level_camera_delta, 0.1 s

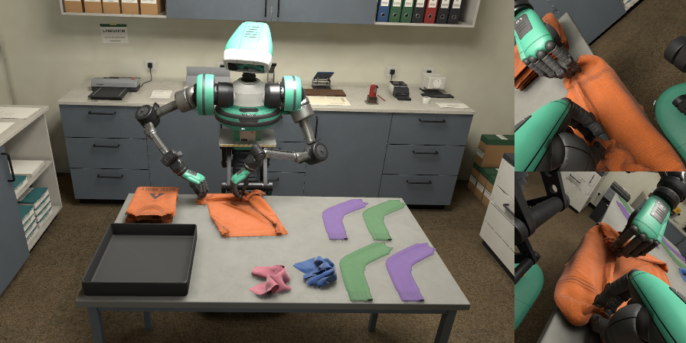R -233 985 1762, 10 99 -1, 99 -10 -5, 0, tips 16 47 121, 23 61 126, 3 59 126, -13 52 122, -28 54 109. L -38 975 1764, 19 98 1, 98 -19 5, 0, tips 13 -50 119, 21 -58 125, 4 -60 126, -13 -53 122, -28 -55 109. Base. Camera 1012, 1 44 90, 100 -3 0

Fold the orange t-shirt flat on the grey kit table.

R500500500t502520489i497479492m501491495r500500500l500500500 L508491500500500501500t506485492i499517493m500509496r500500500l500500500 B500500500
